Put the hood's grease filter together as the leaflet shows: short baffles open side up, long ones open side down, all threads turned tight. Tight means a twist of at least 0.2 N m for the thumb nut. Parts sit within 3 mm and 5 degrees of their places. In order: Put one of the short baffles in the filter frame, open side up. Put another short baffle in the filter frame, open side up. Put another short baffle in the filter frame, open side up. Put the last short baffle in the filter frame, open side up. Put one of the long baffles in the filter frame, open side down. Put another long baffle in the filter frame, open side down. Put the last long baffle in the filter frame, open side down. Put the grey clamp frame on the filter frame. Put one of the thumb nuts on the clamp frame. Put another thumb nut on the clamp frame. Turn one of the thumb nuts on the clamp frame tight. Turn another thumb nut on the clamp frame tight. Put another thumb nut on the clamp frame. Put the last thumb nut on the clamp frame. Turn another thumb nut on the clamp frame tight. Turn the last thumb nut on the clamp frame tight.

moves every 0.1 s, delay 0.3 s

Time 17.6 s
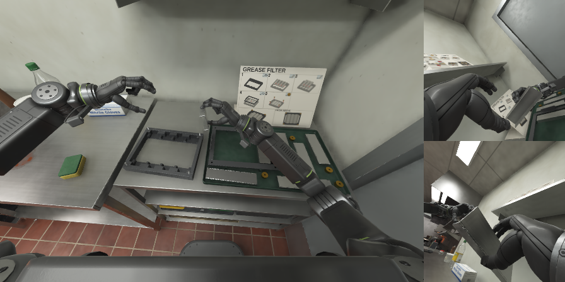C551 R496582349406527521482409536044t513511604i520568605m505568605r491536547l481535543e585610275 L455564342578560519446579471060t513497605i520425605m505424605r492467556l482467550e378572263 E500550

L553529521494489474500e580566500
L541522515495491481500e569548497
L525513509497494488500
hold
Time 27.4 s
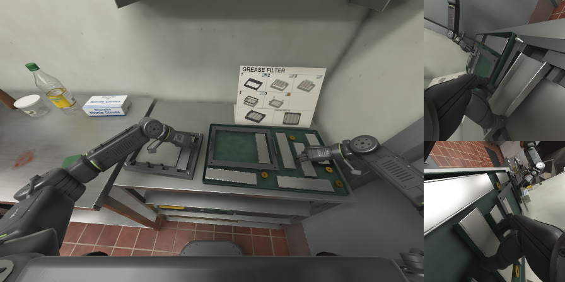C551 R606639335503594534400500509049t513508605i520570605m505570606r492534555l482533550e623580249 L471633350506592539402498519045t512490604i520433605m505433605r491464547l482465543e399591283 E500550

Rt501517498i499493499m499491498r500500497l500500498 L495507502494500485500t502482497i499509499m500509498
Rt502525496i499490499m500488497 L496505500495500488500t500494500i500503500m500503500
Ri499489498l501500498 Lt499500500i500499500m500499500
Rt502524495i499488498m500487497r500500498l501501498 L498501499t499501500i500499500m500499500
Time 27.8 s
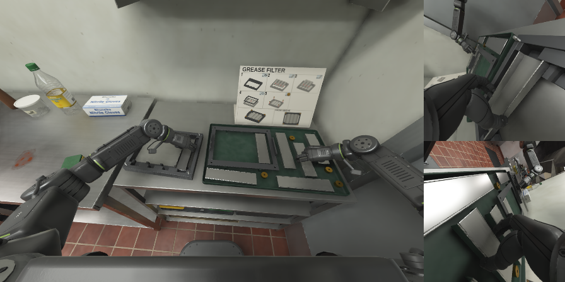C551 R606639335503594534400500509048t513508605i520568606m505569606r492534555l482533550e623580249 L471637351512594532402506520045t512490604i520433605m505433605r491464547l482465543e401593283 E500550

Rr500500498 Lt499502500i500498500m500498500
Rr500500498l500500498 Lt500502500i500498500m500498500
Rr500500498l500500498 Lt500504500i500497500m500497500
R499499499 L499499499i500497500
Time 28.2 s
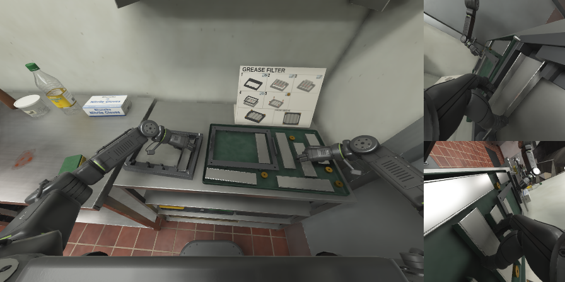C551 R606639335503594534400500509044t513510605i520567605m506567605r492534552l482533548e623580249 L470638351522594527403517519048t513492604i520431605m505431605r491464547l482465543e402595282 E500550

Rr500500498l500500498 Li500499500r500501501l500500501
R499494499 L498499499t500499500
R499487499 L497498499r500502505l500501503
R500476499r500501499l500501499 L496498499r500501504l501502505
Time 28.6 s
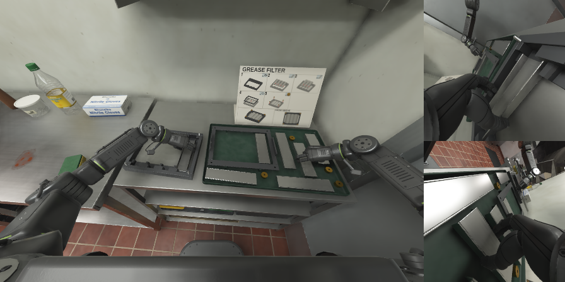C551 R606639335503594534400500509044t513510604i520567605m506567605r492534550l482534545e623580249 L470638351522594527403517519055t512495604i520427606m505428605r491464547l482465543e402595282 E500550

R498467499 L495498499
R493460499500500502500e507480499 Lr500499503l500500503
R485457500500500505500 Ll500500501
R471459502501500510500t501524495r500501499 Lr500500502l500500501
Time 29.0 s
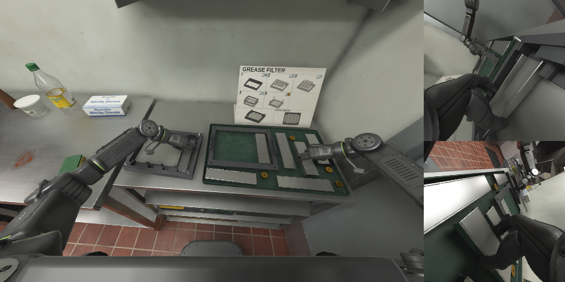C551 R606635335503594534400500509044t513510604i520567605m505567605r492534548l482534544e623579248 L470638351522594527403517519054t512494604i520428605m505428605r491466551l482467546e402595282 E500550

R458463504501500515500 L498499500i500502500
R444466506501500520500 L499494500l500500501
R435467507501500523500 L499487499r500500501
R430467507501500526500 L499476499i500502500l501500501
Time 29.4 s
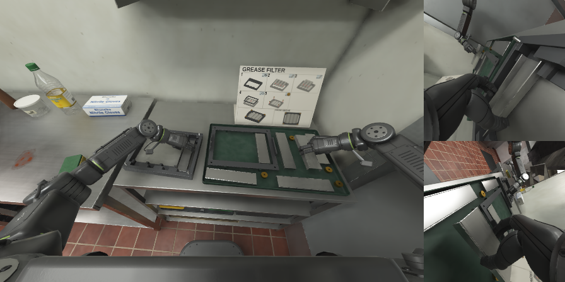C550 R600622336497594534401494509044t513510604i520567605m505567605r492535547l482535543e625573248 L469637351522594527403517519054t512494604i520427605m505428605r491465554l482467549e401595282 E500550

R429467507500500527500e489523513 L500466499500500498500t500503500i500497500m500497500
R430468507499501528500 L502459500498498492500i500496500r500501501
R432469507497502529500 L505456501496496484500m500497500
R432469508496503530500 L508456502494494476500
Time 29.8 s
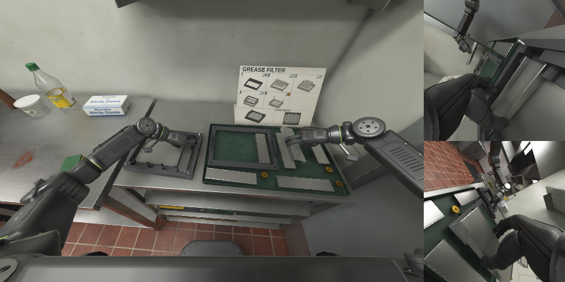C551 R580612338475590535405470509044t513510604i520567605m505567605r492536547l482535543e624577250 L469633351522594527403517519053t512494604i520429605m505428605r491466555l482467550e401594282 E500550

R430469508495504532500 L510457502493493469500
R428469508494504533500 L512458503491491466500
R427469508493504534500e468538520 L513459504490490463500e507517491
R429470508492505534500e465537520 L514459504488489462500
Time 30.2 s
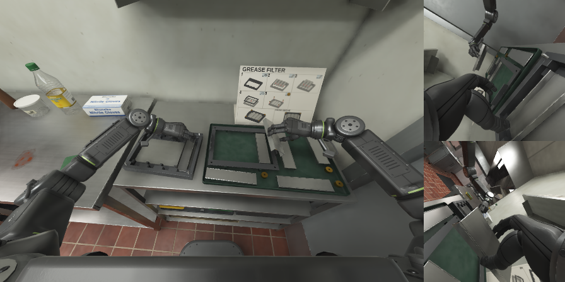C551 R559602341450580534418444512044t513510604i520567605m505567605r492536547l482535543e620585254 L471620352536590525407533514060t512497604i520425605m505425605r492467555l482467550e399592282 E500550

R431471508491505534500e462537519 L515458504487488461500
R431471508489506535500 L514459503486488461500
R430471507488506536500 L515461502485487462500
R431472507488506535500t500524495 L514463502485487464500
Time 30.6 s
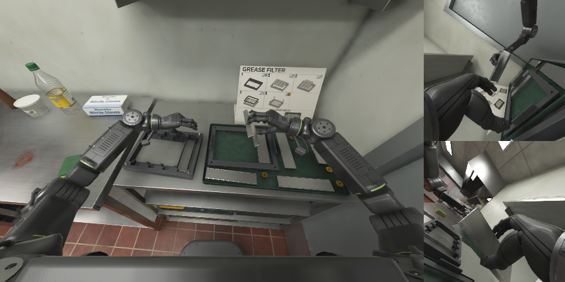C551 R536592344426560531444420521044t513510604i520567605m505567605r492536547l482535543e611596260 L477606353565573521425567500060t512497604i520425605m505424605r492467555l482467550e401596279 E500550

R436474506488505532500 L514464502484487465500
R447479505490504527500 L514465502485487466500
R459484503492504521500 L514466502485487468500
R475490501 L513472501487489473500
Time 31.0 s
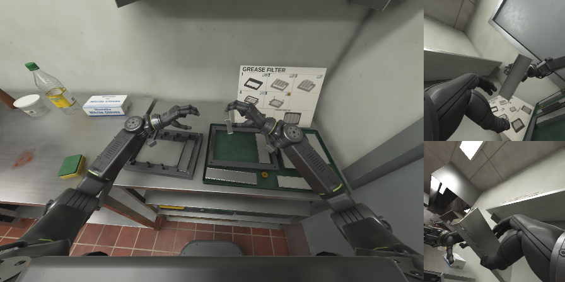C551 R514582347411533530477409534044t513510604i520567605m505567605r492536547l482535543e597608265 L482593354586546522458588479060t512497604i520425605m505424605r492467555l482467550e406604275 E500550

R487494500498502507500 L510479500490491480500e527520489
L506487499494495487500
hold
L501497499
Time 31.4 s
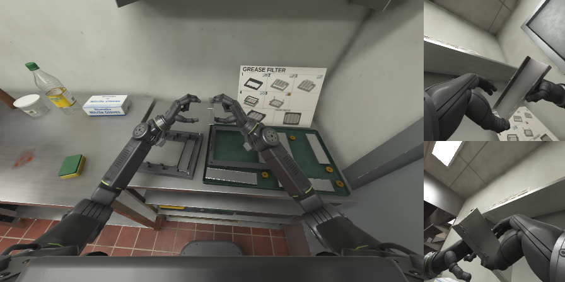C551 R502577348406516531499409542044t512510604i520567605m505567605r492536547l482535543e582616268 L487582355594521528491592462060t512497604i520425605m505424605r492467555l482467550e414613271 E500550

hold
hold
hold
hold
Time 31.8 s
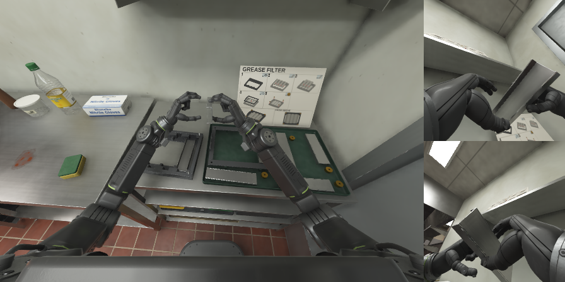C551 R501577348406514532500409542044t512510604i520567605m505567605r492536547l482535543e579617267 L488580355594514530500591458060t512497604i520425605m505424605r492467555l482467550e418616268 E500550

hold
R501500499
Rt503524495
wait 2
L506500498501499500500
L512500498501499499500
L519501498501498499500
L522500498501499498500
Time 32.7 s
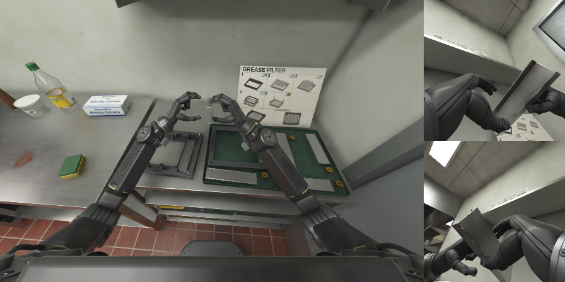C551 R501577348406514532500409542044t513510604i520567605m505567605r492536547l482535543e579617267 L488580355594514530500591458060t512497604i520425605m505424605r492467555l482467550e418616268 E500550

L521500498501499499500
L516499499t500497500i500502500m500503500
L510499499t500495500i500505500m500505500
Lt500495500
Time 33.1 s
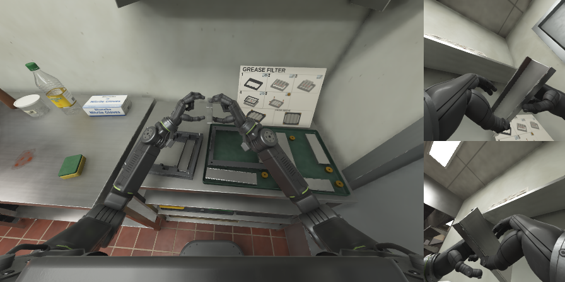C551 R501577349406514532500409542044t513510604i520567605m505567605r492536547l482535543e579617267 L491581355594513532501591458060t512497604i520425605m505424605r492467555l482467550e422618269 E500550

Lt500495500i500505500m500505500
Rt501524496 Lt500495500i500505500m500505500
Li500505500m500505500
Li500501500m500502500
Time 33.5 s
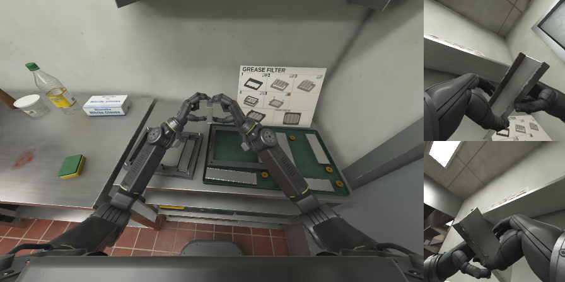C551 R501577349406514532500409542044t513510604i520567605m505567605r492536547l482535543e579617267 L496581355594512532502591459052t512493604i520428605m505428605r492467555l482467550e425619269 E500550

Lt501488499i500505500m500505499r500499498l500500499
Lt502479497i499509499m500509498r500500497l500500498
Lt502476496i499511499m500511497
Lt502476495i499512498m499513497r500500498l501500498
Lr500500498l501500498
Rt500519497i500492499m500492498 Li499512498r500500498
Rt500506500i500497500m500497500 Lr500500498l500500498
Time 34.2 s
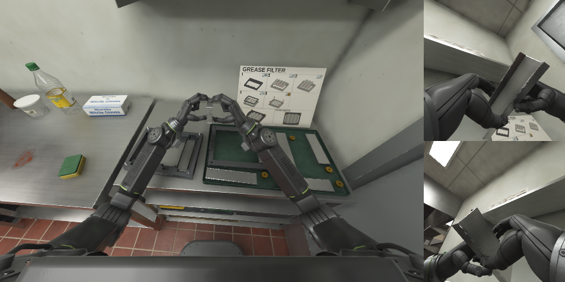C551 R501577348406514532500409542044t513509604i520567605m505566605r492536547l482535543e579617267 L496581355594512532502591459045t512489604i520432605m506432605r492466553l482467548e425619269 E500550

Rt500499500i500501500m500501500
Rt500499500i500501500m500501500 Lm500512497r500500498l500500498
Rt500499500i500502500m500502500
Rt500498500i500503500m500502500
Rt500495500i500506500m500506500r500499501l500500501 Lr500499498l500499499
Rt500495500i500507500m500507500r500498503l500499503
Rt500497500i500505500r500499505
Rr500499504l501498503
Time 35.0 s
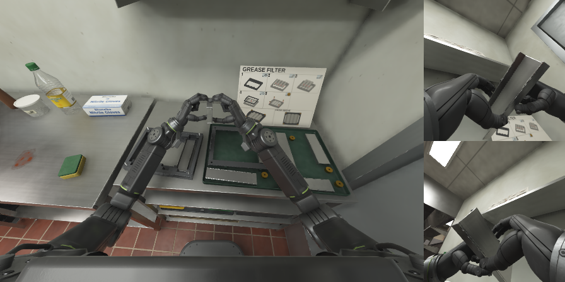C551 R501577349406514532500409542050t513506605i520569605m505569605r492536547l482535543e579617267 L496581355594512532502591459045t512490604i520432605m505432605r492467549l482467544e425619269 E500550

R501500498t500501500l501499503
R505500498r500500502
R510499498r500500502e508497499 L499499499
R520499499l500500502 L495499499
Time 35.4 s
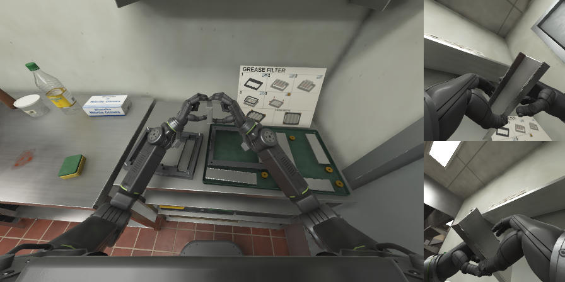C551 R501577349406514532500409542060t513502605i520575605m506575605r492534551l482534546e579617267 L496581355594512532502591459045t512490604i520432605m505432605r492466548l482466544e425619269 E500550

R527499499r500500502 L490500499501500501500
R526499499 L483503498503502505500
R520499498 L478507498505503510500
L474513498509506518500e469482508
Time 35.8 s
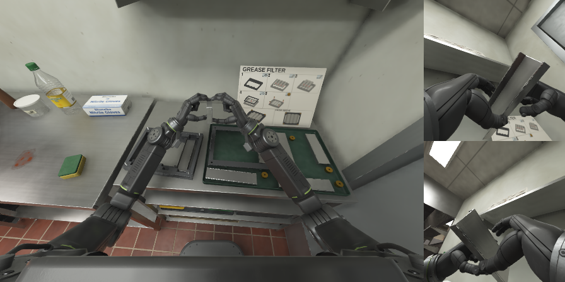C551 R504577348406514532500409542060t513503605i520575605m506576605r492534554l482533549e581617267 L496581355594512532502591459045t512490604i520432605m505432605r492466548l482466544e425619269 E500550

L473518498513508524500e464476511
L473521498515509528500e464473514
L474522498515509530500
L475523498515509532500
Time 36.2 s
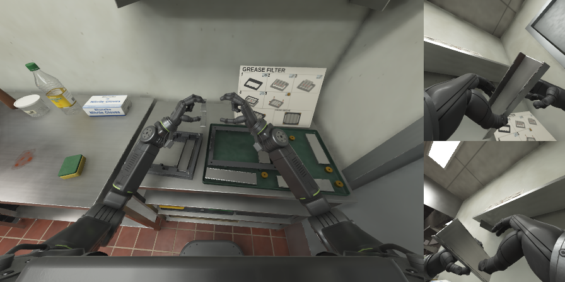C550 R510577348406514532500409542060t513503605i520575605m506576605r492534555l482533550e584616264 L490583355593519530493593464045t512490604i520432605m505432605r492466548l482466544e419616269 E500550

R501499499 L474525498515509534500
L473526497515509535500
L472527497515508536500
L473526497514507535500
